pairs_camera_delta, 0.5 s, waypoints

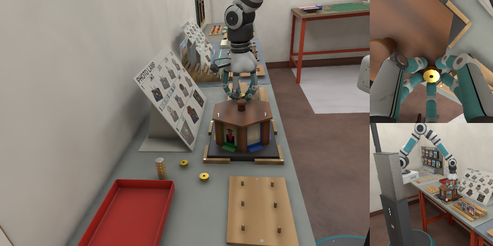R 191 -95 885, 12 87 48, 47 -47 75, 34, tips 0 -25 147, 23 -7 146, 14 20 147, -15 20 146, -23 -7 146. Base. Camera 502, -12 -87 -48

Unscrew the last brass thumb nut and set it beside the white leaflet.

position x=+0 y=+1 z=+0 rotation rx=+7.6 ry=+52.7 rz=+28.6 grip=+1 thumb thumb_x=+0 thumb_y=-1 thumb_z=+0 index index_x=-1 index_y=+0 index_z=+0 middle middle_x=+1 middle_y=+0 middle_z=+0 ring ring_x=+0 ring_y=+0 ring_z=+0 little little_x=+0 little_y=+0 little_z=+0 | base forward=+1 left=+0 turn_left=+0.0
